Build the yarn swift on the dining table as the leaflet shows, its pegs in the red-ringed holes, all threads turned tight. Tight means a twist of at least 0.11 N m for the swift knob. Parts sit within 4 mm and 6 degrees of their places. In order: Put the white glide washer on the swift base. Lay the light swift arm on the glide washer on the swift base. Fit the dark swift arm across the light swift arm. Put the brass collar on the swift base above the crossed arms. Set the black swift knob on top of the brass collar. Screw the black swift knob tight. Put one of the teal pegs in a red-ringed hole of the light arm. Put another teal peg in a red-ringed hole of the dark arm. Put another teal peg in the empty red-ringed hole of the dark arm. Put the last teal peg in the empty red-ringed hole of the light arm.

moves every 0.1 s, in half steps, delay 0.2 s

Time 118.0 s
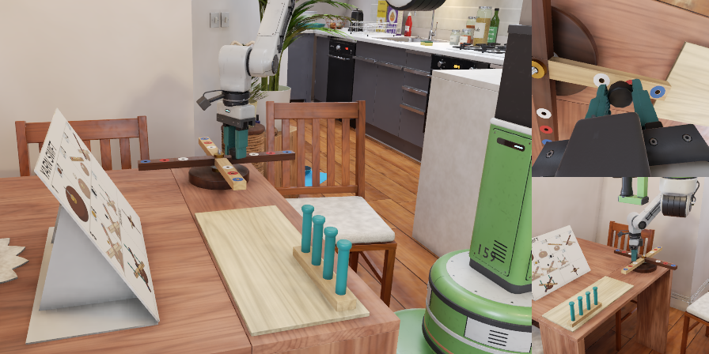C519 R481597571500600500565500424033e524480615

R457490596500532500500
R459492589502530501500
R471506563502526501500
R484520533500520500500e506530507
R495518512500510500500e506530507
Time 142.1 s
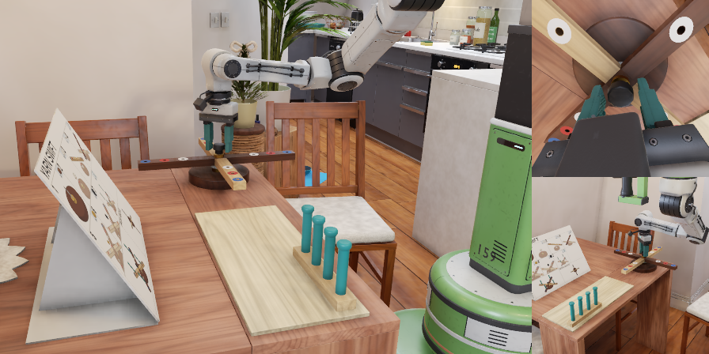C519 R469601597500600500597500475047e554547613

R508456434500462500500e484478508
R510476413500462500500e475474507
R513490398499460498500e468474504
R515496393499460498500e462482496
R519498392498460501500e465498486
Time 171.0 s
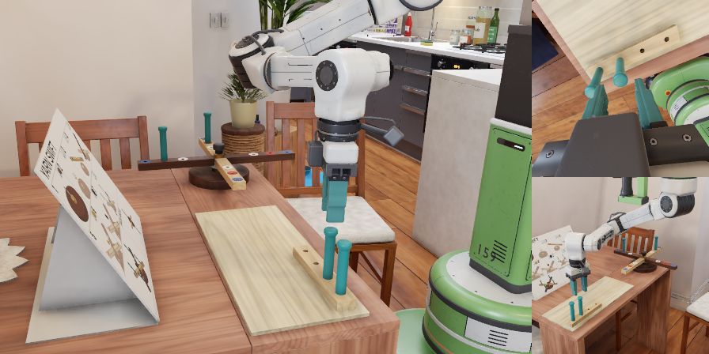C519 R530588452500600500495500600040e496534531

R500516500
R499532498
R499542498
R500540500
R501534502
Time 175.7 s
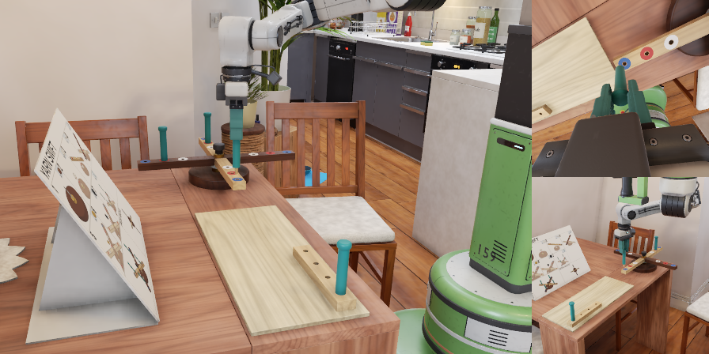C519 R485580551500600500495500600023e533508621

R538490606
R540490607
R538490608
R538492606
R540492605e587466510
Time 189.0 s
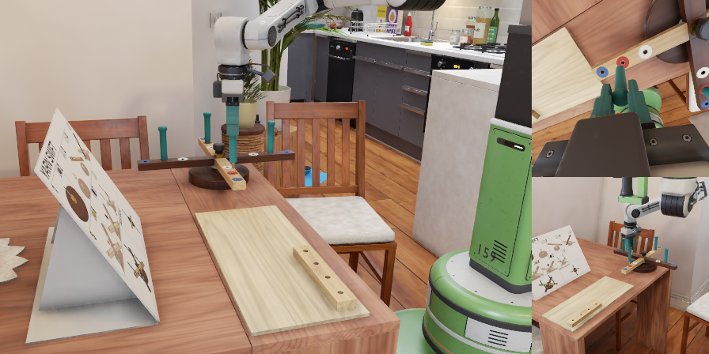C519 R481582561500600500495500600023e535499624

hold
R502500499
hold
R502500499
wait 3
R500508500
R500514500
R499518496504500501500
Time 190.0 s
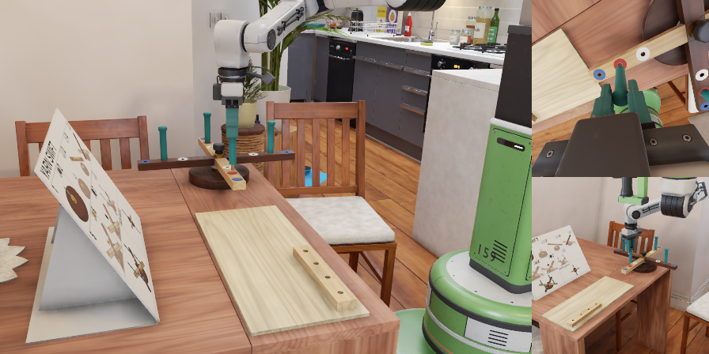C519 R481583562500600500496500600023e536499624

R500516494507500502500
R502516491509500504500
R504516493509500504500
R503518495507500502500
R501520498
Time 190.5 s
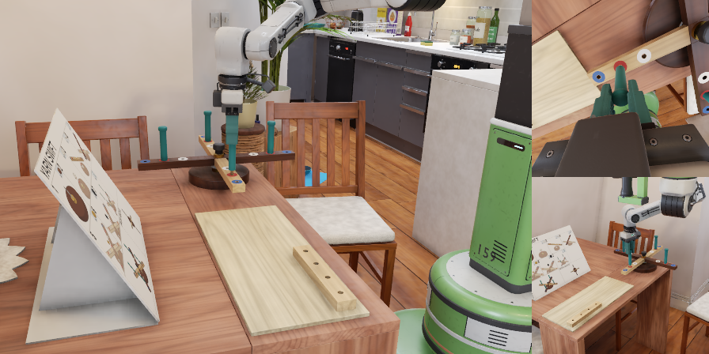C519 R481587561498600504496496600023e533502622

R500522500
R501522502
R501516502
hold
hold
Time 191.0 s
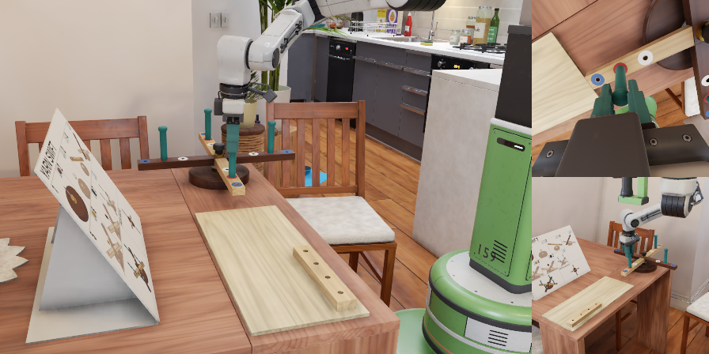C519 R481591560497600508496492600023e532505621

hold
R501498502498500499500
R499490504493500498500
R498484507489500497500
R498482509489500497520
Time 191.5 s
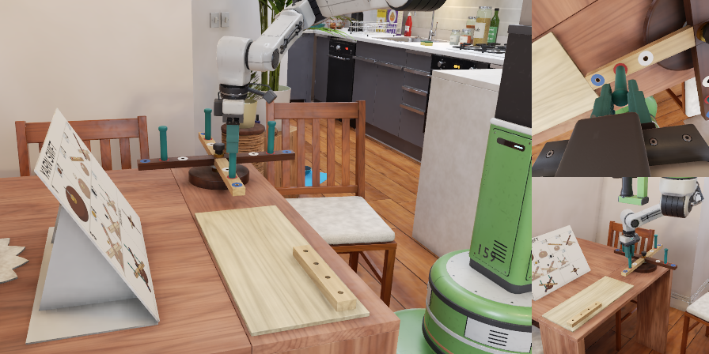C519 R481591561498600506495493600023e532505621

R500488506493500498500
hold
hold
R500498500500500500500
hold
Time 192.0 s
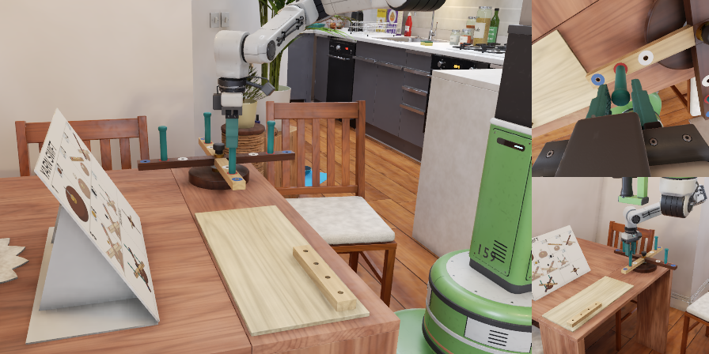C519 R481589562500600500495500600036e535504623

hold
R500500500
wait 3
R500474500500500500540e499474502
R500446500500500500540
R500416500500500500540
R500406500499500498540
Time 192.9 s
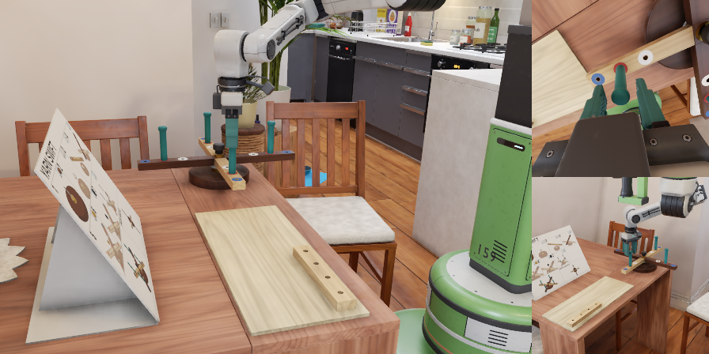C519 R481587562500600500495500600043e535502623

R500414500499500498540
R502438499500500500540
R502468499500500500535
R500490500
hold
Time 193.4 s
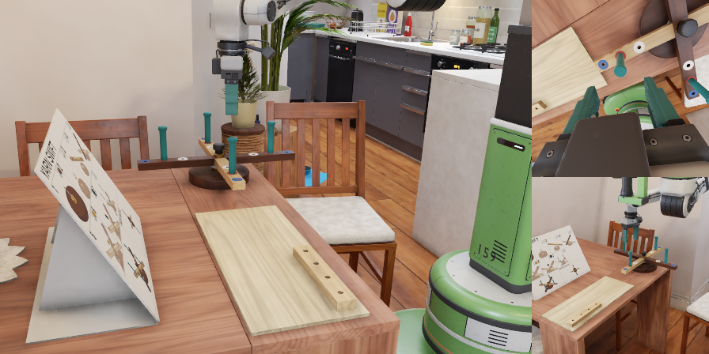C519 R481566562500600500495500600068e537489624

hold
hold
hold
hold
hold
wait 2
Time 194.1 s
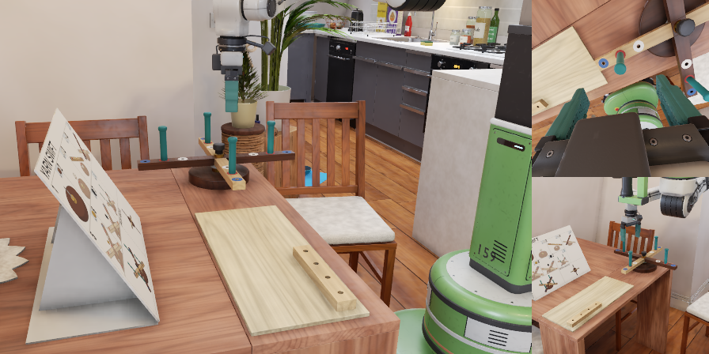C519 R481565562500600500495500600094e537488624

R498498501
hold
hold
hold
hold
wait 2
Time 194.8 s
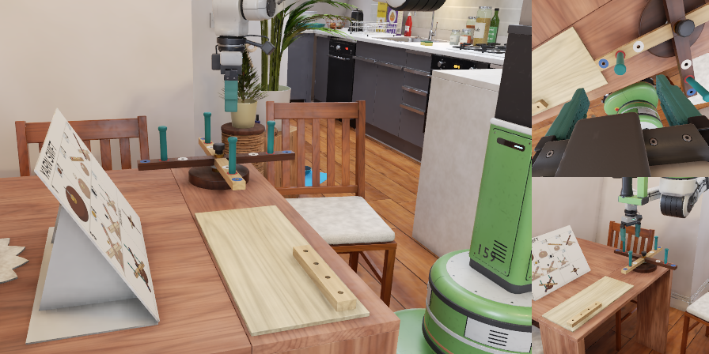C519 R480565562500600500495500600094e537488624

hold
hold
hold
hold
hold
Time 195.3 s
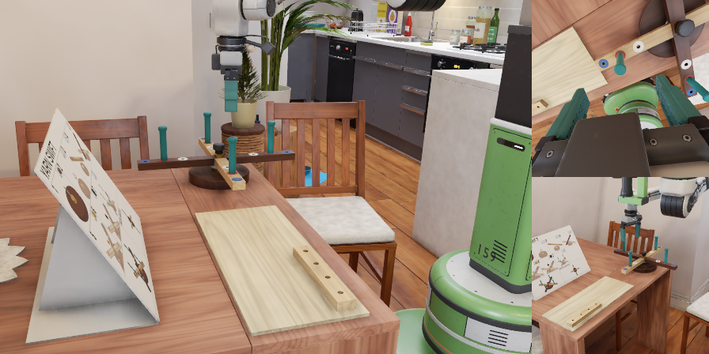C519 R480565562500600500495500600094e537488624

done
